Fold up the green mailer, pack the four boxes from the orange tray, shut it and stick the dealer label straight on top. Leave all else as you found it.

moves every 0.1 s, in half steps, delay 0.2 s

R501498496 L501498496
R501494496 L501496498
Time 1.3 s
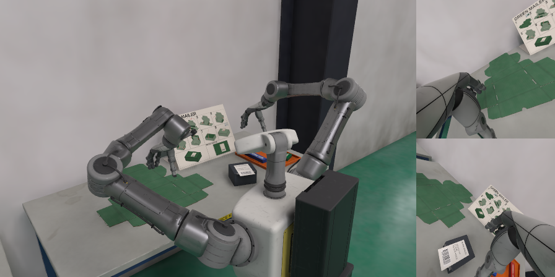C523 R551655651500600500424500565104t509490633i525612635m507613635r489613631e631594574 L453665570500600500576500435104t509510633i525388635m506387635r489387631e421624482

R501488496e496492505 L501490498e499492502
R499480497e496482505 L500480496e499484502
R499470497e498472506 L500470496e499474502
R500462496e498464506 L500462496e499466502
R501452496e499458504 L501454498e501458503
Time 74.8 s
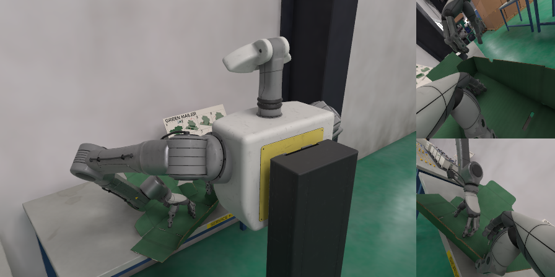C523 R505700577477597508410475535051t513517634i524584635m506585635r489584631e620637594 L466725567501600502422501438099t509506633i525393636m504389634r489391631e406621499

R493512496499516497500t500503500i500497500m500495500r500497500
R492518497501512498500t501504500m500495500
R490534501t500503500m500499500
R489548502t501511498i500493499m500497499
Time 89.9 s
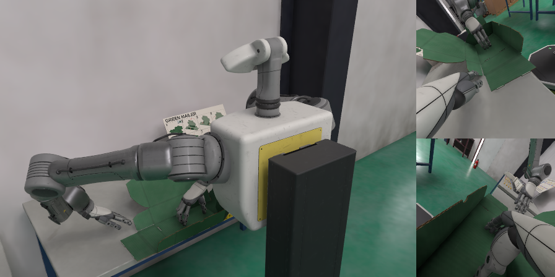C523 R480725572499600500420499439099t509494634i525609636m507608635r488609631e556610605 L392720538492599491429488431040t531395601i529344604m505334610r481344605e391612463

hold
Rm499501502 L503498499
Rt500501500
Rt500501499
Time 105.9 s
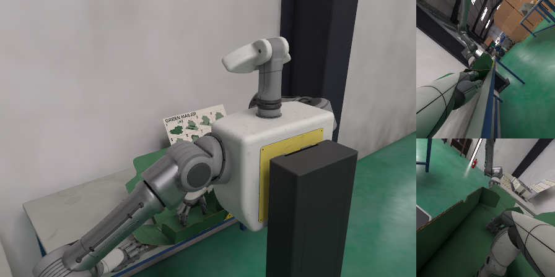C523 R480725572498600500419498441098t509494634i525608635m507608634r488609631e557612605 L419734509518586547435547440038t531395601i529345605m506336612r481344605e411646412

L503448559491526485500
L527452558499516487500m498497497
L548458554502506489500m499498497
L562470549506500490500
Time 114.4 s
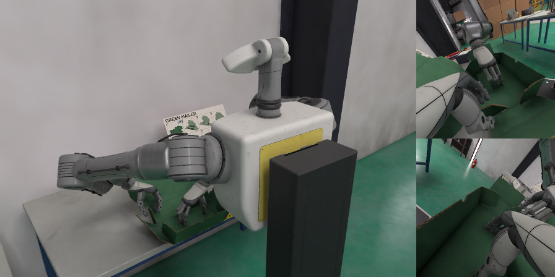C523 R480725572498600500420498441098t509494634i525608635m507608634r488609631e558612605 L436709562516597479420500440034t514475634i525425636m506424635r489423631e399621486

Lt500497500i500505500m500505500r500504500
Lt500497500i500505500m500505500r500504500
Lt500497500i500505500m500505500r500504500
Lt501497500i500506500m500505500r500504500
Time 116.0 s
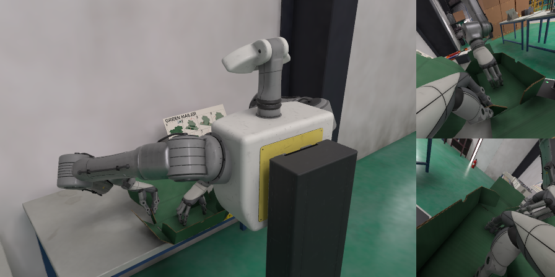C523 R480725572498600500420498441098t509494634i525608635m507608634r488609631e558612605 L437709562516597479420500440000t517460635i525447635m506443636r489440632e399621486

L506500494507500504500t503469486m500511495
L516504486518500513500t503469486i496517492r500505498
L527506479528498523500t503468485i496515492
L532510475533498526500t503468485r500504499
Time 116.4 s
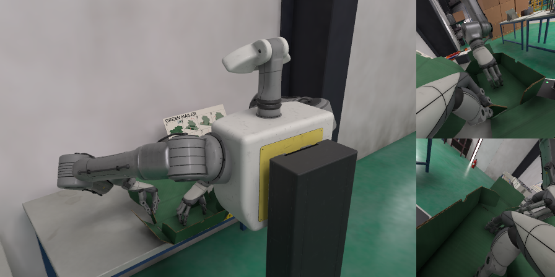C523 R480725572498600500420498441098t509494634i525608635m507608634r488609631e558612605 L437709562515597480420500441000t517460634i525448635m505444635r489441631e399621485

L530514474534500524500t503468485i496516492r500503499
L526518474534500524500t503469486i497518492
L522520473531500522500t502469486
L518522479526500519500t502469486
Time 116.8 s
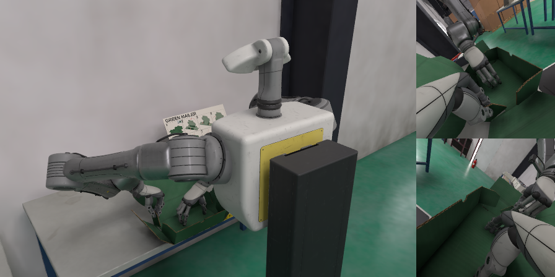C523 R480725572498600500420498441098t509494634i525608635m506608634r488609631e558612605 L442711558499600502420500440000t517459634i524447635m506445635r489443630e395617477

L511520486518500513500t502469485
L506512494t502469485
Lt502469485
Lt502468485r500501500
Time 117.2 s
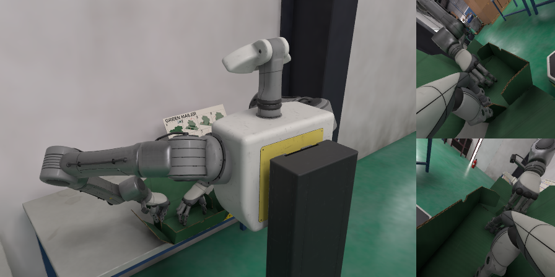C523 R480725572498600500420498441098t509494634i525608635m506608634r488609631e557612605 L445714555485597520420500440000t517460634i525447635m506445635r489443630e394611477

Lt502468486
R506508499 Lt502469486
R506496499t500498500i500502500m500502501r500502500 Lt502469486
R507476497t499496499i500504500m500503501r500504500 Lt502468486m500508496
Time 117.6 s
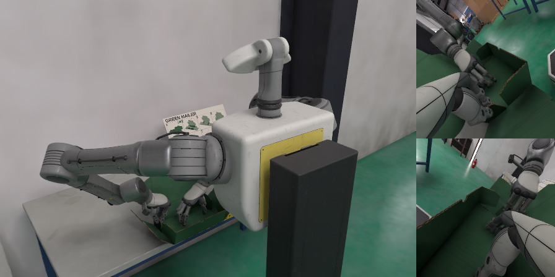C523 R480725572498600500420498441098t509494634i525608635m506608634r488609631e558612605 L445715555484596521420500440000t517460634i525448635m506445635r489443630e394610478

R507446493m500503500 Lt502468486
R511416490 Lt502468486
R520400491t500499500i500501500 Lt502468485
R532392506t500499500 Lt502468485
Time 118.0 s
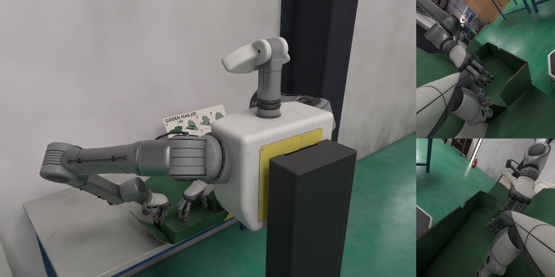C523 R481718571499600500420499441104t509491633i525611635m506612635r488613631e559608606 L445715555485597521420500440000t517460634i525448635m506445635r489443630e394610478

R547392523 Lt502468485
R564408538496500502500t500502500i500499500m500499500r500498500 Lt501468485
R577440551489500510500t500506502i500497501m500497501 Lt501468485i495518491
R590470564484498518500t500502500m500498500r500499500 Lt501469485
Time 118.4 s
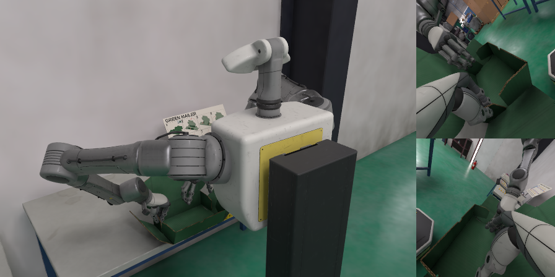C523 R488697574499600500420499441104t509490633i525612635m506612635r488613631e566588608 L445715555485597521420500440000t517460634i525448635m506445635r489443630e394610478

R602484579481500523500t500502500i500497500m500499500r500497500e568472501 Lt501469485
R605492585478500527500t500508501i500495501m500498500r500494500e594510505 Lt501469486
R607498582476498527500t500501500i500501500m500499500r500499500e606542505 Lt501469486
R594502572478498527500t500503500i500499500m500495500r500498500e593558502 Lt501469486
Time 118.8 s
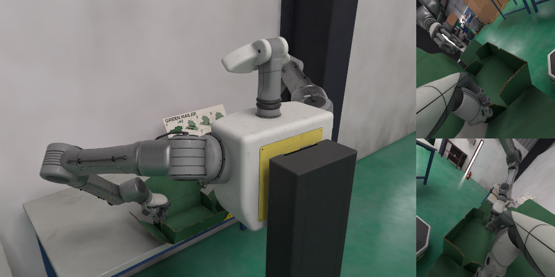C523 R505690587485598490421482442099t509494634i525608636m506610635r488610631e579574608 L445715555485597521420500440000t517460634i524447635m506445635r489443630e394610478

R574504554482500521500t500502499i500497499m500495500r500496500e572554498 Lt501469486
R554506542484500518500i500493499m500495500r500495500e552554497 Lt501469486
R547510534486500515500t501504500i500498499m500495500r500495500e540554497 Lt500469486
R542512531489500514500t501505500i500496500m500495500r500495500e533558497 Lt500469486
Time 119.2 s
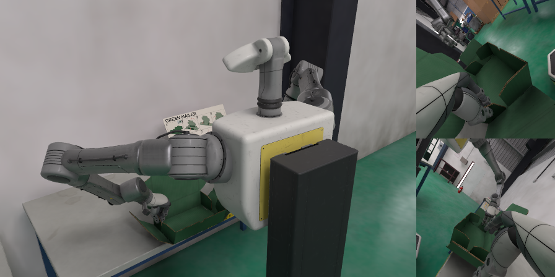C523 R521690600468592477427460445090t510499634i525605636m506605635r488605631e600583608 L445715555484596521420500440000t517460634i524447635m506445635r489444630e394610478

R538516529489500514500t501505500i500494500m500495500r500495500e528562497 Lt500469486
R533518526488500516500t501505500m500495500r500495500e519564496 Lt500469486
R528522520488500516500t501504500i500495500m500495500r500495500e516566494 Lt500469486
R521526516490500515500t501505500i500494500m500495500r500495500e508572495 Lt500469486
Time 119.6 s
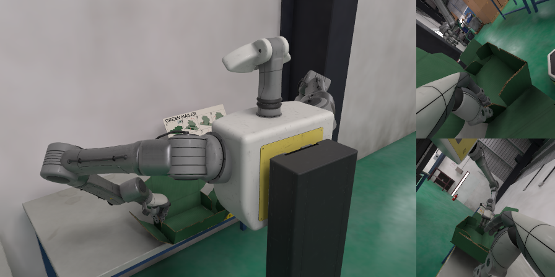C523 R529692607459585469432448449078t511504634i525598635m506599635r488599631e608593607 L445715555484596521420500440000t517460634i524447635m506445635r489443630e394610478

R515528510490500515500m500495500r500495500e502568494 Lt500469486
R508524505491500511500t500504500i500498500m500499500e497556493 Lt500469486
Rt501513500i500494500m500496500e495532497 Lt500469486
R499502497499500502500t500501500i500499500m501500500 Lt500469486
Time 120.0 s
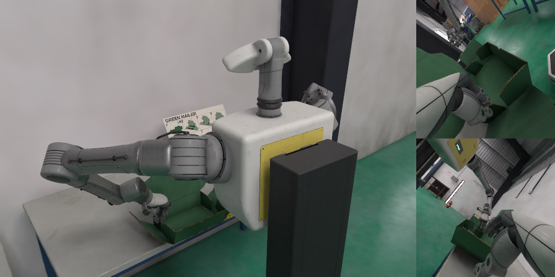C523 R533697610450578462438437453067t512509634i525592635m506593635r489593631e611606606 L445715555484597521420500440000t517460634i524447635m506445635r489443630e394610478

R499498497m500498500 Lt499469486
Lt499469486
R496518495 Lt499469486
R487560487500502500500 Lt499469486
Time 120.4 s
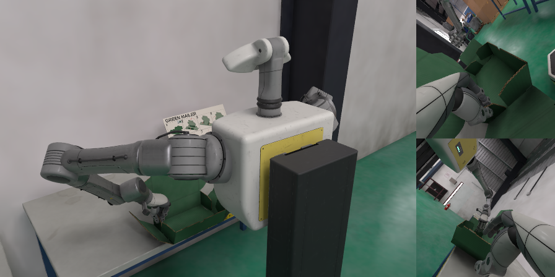C523 R533698610449577461439436454063t512512634i525590635m507592635r489592631e611610605 L445715555484596521420500440000t517460634i524447635m506445635r489443630e394610478

R480578480 Lt499469486
R476558478 Lt499469486
R475520477t500501500i500499500m500499500r500499500e481514500 Lt499469486
R471488475e490488505 Lt499469486i495519490
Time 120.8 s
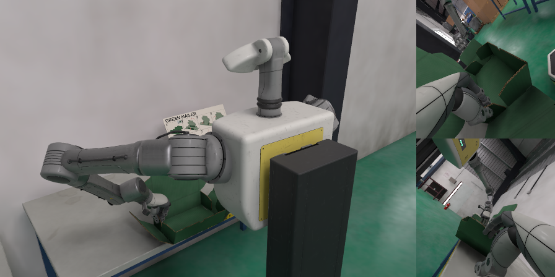C523 R530709607448576461439435455064t512511634i525591635m506591635r489592631e607618605 L445715555484597521420500440000t517460634i524447635m506445635r489443630e394610478

R468470472t500502500r500498500e496476507 Lt499469486
R467464474t500501500m500499500e498476506 Lt498469486
R467468474t500502500i500499500e494480506 Lt498469486i495519491
R467472474t500501500m500499500r500499500 Lt498469486
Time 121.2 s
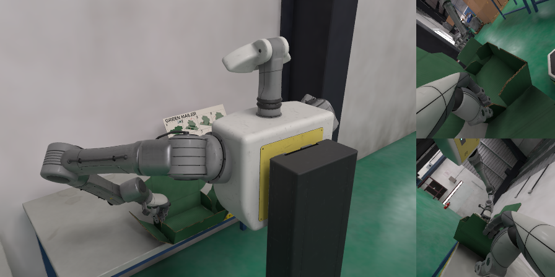C523 R524707603448577462438436455062t512512634i525590635m506590635r489591631e606618605 L445715555484596521420500440000t517460634i525447635m506445635r489443630e394610478

R465476473t500502500i500499500r500499500 Lt498469486
R463480472t500501500m500499500 Lt498469486i496520490
R462484471i500499500r500499500 Lt498469486
R463488469500502500500 Lt498469486m500507496
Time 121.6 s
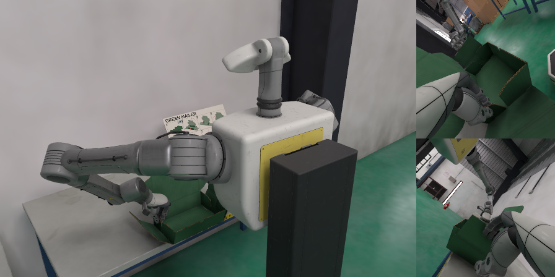C523 R517702598449577462438436454059t513513634i525589635m506589635r489589631e605614606 L445715555484597521420500440000t517460634i523447635m506445635r489443630e394610478

R463492469i500499500m500499500 Lt498469486
R461494468 Lt498469486
R461498468 Lt498469486
R459502467503500499500e469508504 Lt497469486
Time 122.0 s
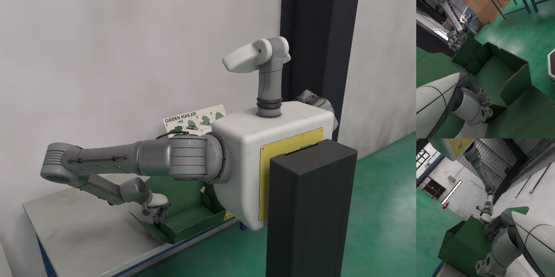C523 R509700592448577462438436455058t513514634i525588635m506588635r489589631e604614606 L445715555484597521420500440000t517460634i524447635m506445634r489443630e394610478

R459510467504500498500r500499500 L501502498t497469486
R462516471502500497500 Lt497469486
R467520474503500495500t500499500i500502500m500502500r500501500 Lt497469486m500507497
R477520481507500493500 Lt497469486
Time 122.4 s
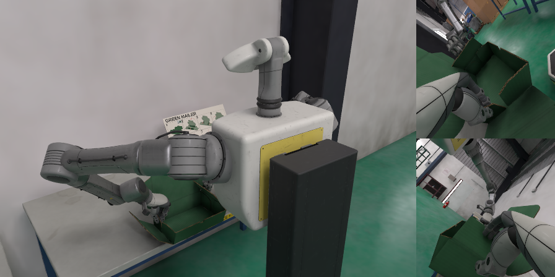C523 R501702586449578463437437454057t513514634i525587635m506587635r489588631e599615607 L445715555484597521420500440000t517460634i524447635m506445634r489443630e394610478

R484522485510500488500t500497500i500503500m500505500r500503500 Lt497469486
R487528487513500482500m501506500 Lt497470486
R489532488517500477500t500500501i500499500m501504501r500499500 Lt497470486
R489534491520500472500t500501500r500499500 Lt497470486
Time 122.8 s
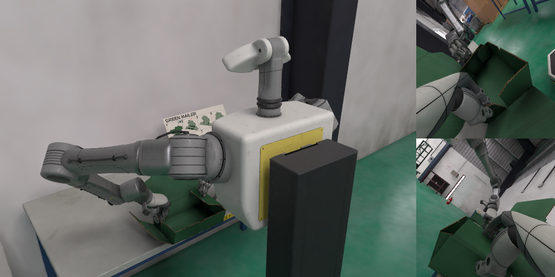C523 R496706583455583467433444451060t512512634i525590635m506588634r489590631e595617607 L445715555484596521420500440000t517460634i524447635m507445635r489443630e394610478

R494528494519500474500m500499502 Lt497469486
R498518496512500484500 Lt497469486
Rm500498501 Lt496469486
R501500498m500498500 Lt496470486
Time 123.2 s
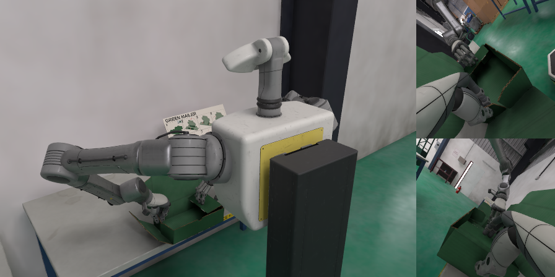C523 R495713582469592477426461446061t512513634i525588635m507591636r489590631e589614608 L445715555484596521420500440000t517460634i524447635m507445635r489443630e394610478

Rm500497500 Lt496470486
R501504498503500495500t500503500m500499499r500497500 Lt496469486
R500508500508500488500t500507500i500496500m500497499r500494500 Lt496469486
R500512500512500484500t500508500r500495500 Lt496469486
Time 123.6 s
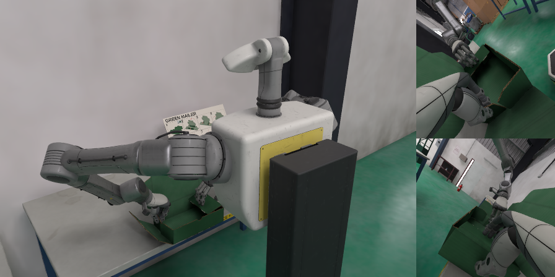C523 R495713582470593478425462445061t512513634i525588635m507591636r489590631e588614608 L445715555484597521420500440000t517460634i524447635m507445635r489443630e394610478

R500518500515500481500t500506500 Lt496469486
R500516500513500482500t500505499i500495500m500497500r500497500 Lt496470486
R501510498512500484500t500505499i500495500m500496500r500496500 Lt496470486
R503508499511500486500t500504499 Lt496470486
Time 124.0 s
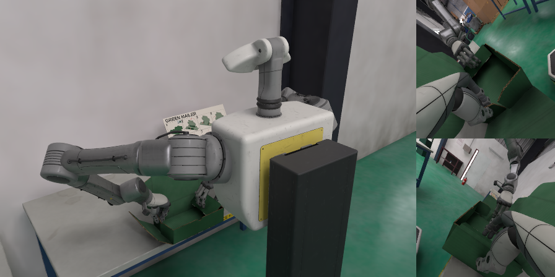C523 R495716582480597485422475443051t514520634i525585635m507588635r489584631e584611609 L445715555484597521420500440000t517460634i524447635m507445635r489443630e394610478

R504510500509500486500t500503500i500495500m500497500r500497500 Lt496470486
R504510500508500488500t499503500 Lt496470486
R506512502510500488500t499502500m500498500 Lt495470486
R506512502509500489500t499502500 Lt495470486
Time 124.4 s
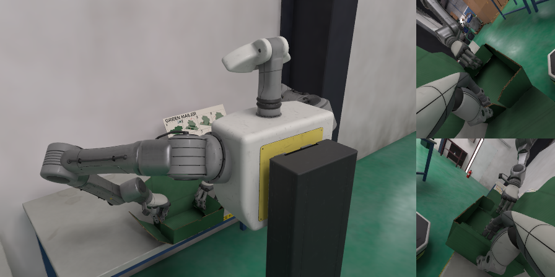C523 R496717582489599491420486441044t514523633i525583635m507585635r489581631e579607609 L445715555484596521420500440000t517460634i524447635m507445635r489443630e394610478

Rt499502500 Lt495470486
Rt499501500 Lt495470486
Rt499501500 Lt495470486
Rt499501500 Lt495470486
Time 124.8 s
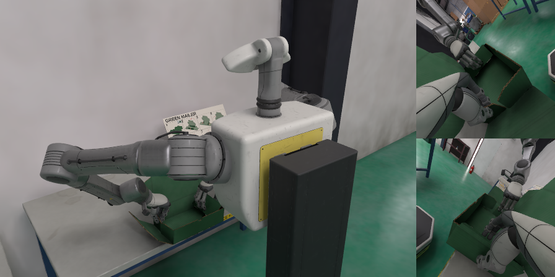C523 R496717582493600495420491441044t514524634i525582635m507585635r489580631e576604609 L445715555484596521420500440000t517460634i524447635m507445635r489443630e394610478

Rt498501500 Lt495470486
R506510502500502500500t498502499 L500500500500502500500t495470486
R504508500498502503500t498502499 L499498502t495470486
R504506500497502505500t498501499 L498498503t495470486
R503506502497500505500t498501500 L496498507497502501500t495470486
R501506503t498502500r500499500 L495500508t495470486
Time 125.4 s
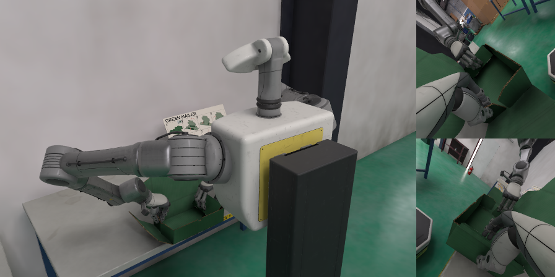C523 R496717582490599493420488442043t514524633i525582635m507584635r489580631e577606609 L445715555485596522419501441000t517460634i524447635m507445635r489443630e394612476

R497504508t498502500 L492500512t495470486r500501500
R491504514t498502500 L489502514t494470486
R487504520t498502500 L485502519t494470486
R484504525t498502500r500499500 L484502521t494470486
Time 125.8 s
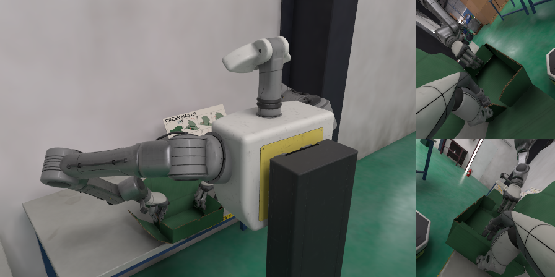C523 R495717583488599492420486442043t514523634i525582635m507583635r489580631e578607609 L443714557485597521419500442000t517460634i524448635m507445635r489443631e394613476

R486504522500500500500t498502499 L487502520t494470487i496518491r500502499
R493504515t498503499 Lt494470487
Rt498503499 Lt494470487
Rt498503500 Lt494470486
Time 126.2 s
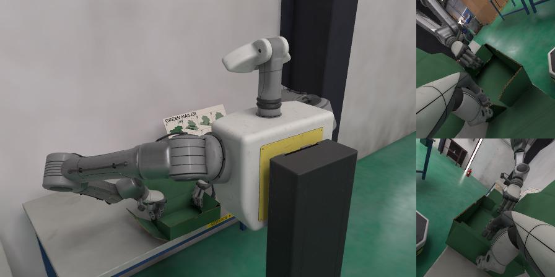C523 R492717587488599492420486442043t514523634i525582635m507583635r489579631e574606609 L440714561485597521419500442000t517460634i524448635m507445635r489443631e395616475

Rt498502500 Lt494470486
Rt498502500 Lt496483493i498510495m499504498r500501500
Rt497502499 Lt500498500i500501500m500501500r500501500
Rt497502499 Lt500501500i500499500m500499500r500499500
Rt497502499
Rt497502500 Lt500500499i500499500m500499500r500498500
Rt497502500 Li500495501m500498500r500498500
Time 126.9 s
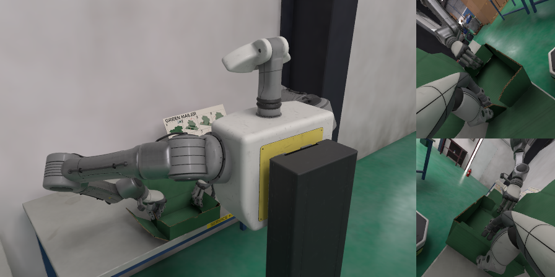C523 R492717588488599492420486442043t514523633i525582635m507583635r489579631e574606609 L440714561485597521419500442000t516462634i525447635m507445635r489443631e395616475

Rt497502500 Lt500503500i500494500m500495500r500495500
Rt497502499 Lt499507500i501483499m500490500r500492500
Rt497502499 Lt498510500i500481498m500488500r500491500
Rt497502499 Lt499506500i501486500m500490500r500491500
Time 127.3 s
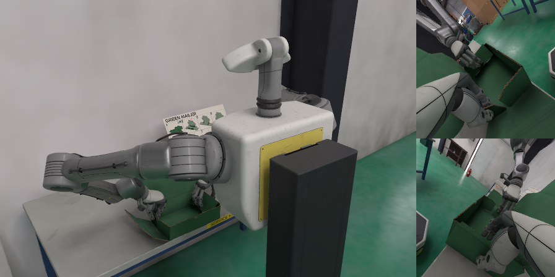C523 R492717588488599492420486442043t514523634i525582635m507583635r489579631e574606609 L440715561485597521419500441003t516464634i524446636m507442635r489440631e395616476

Rt497503500 Lt500502500i500495501
Rt497503500 Lt500498500
Rt497502500
Rt497502499
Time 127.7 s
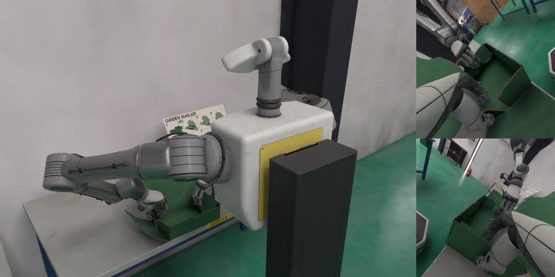C523 R492717588488599492420486442043t514523633i525581635m507583635r489579631e574606609 L440715561485597521419500441026t515472634i525428635m507430635r489429631e395617475

Rt497502499
Rt497502499
Rt497502500
Rt497502500 L502486497t499503500i500496500m500496500r500496500
Rt497503500 L504462493
Rt497503499 L506446490
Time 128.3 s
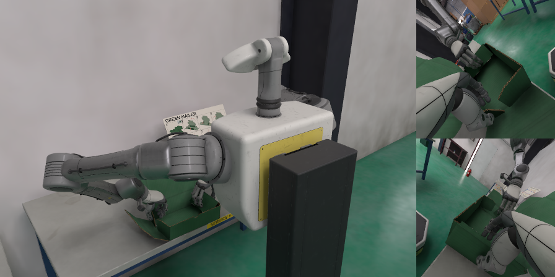C523 R492717588488599492420486442043t514523634i525581635m507583635r489579631e574606609 L440715561485597521419500441025t515470634i525429635m507429635r489428631e395617475

Rt497503499 L510446488t499505500i500495500m500495500r500496500
Rt497502499 L515454488499500497500t500503500i500497500m500497500r500498500
Rt497502500 L517462487496502491500t499505500i500495500m500495500r500495500
Rt497502500 L520470487495502485500t500502500i500499500m500498500r500498500
